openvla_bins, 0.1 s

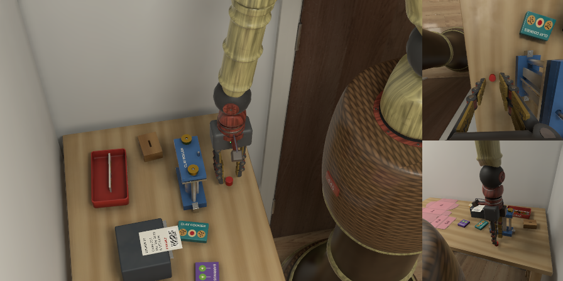R 45 76 1611, 0 62 78, -98 15 -12, 35. Camera 1359, 0 -62 -78

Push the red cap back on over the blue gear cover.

128 132 133 128 128 128 67
